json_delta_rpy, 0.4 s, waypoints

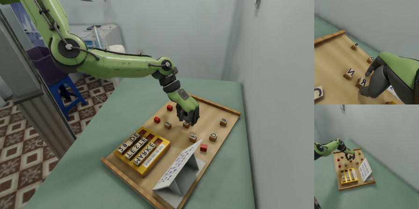R 366 -553 864, -10 -5 -99, 35 -94 1, 18, tips 15 24 124, 15 71 125, 6 43 74, -10 40 66. Base. Camera 46 -919 1361, 37 67 -64, 84 -54 -8

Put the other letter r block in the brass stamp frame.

{"arm": {"position": {"x": 0.0, "y": 0.0, "z": -10.0}, "rotation": {"roll": 0.0, "pitch": -0.1, "yaw": 0.1}, "grip": 0.10, "thumb": {"thumb_x": -0.5, "thumb_y": 4.5, "thumb_z": 0.0}, "index": {"index_x": 0.0, "index_y": -8.8, "index_z": 0.0}, "middle": {"middle_x": -0.1, "middle_y": 0.2, "middle_z": 0.3}, "ring": {"ring_x": 0.0, "ring_y": 0.1, "ring_z": -0.7}}, "base": {"forward": 0.0, "left": 0.0, "turn_left": 0.1}}
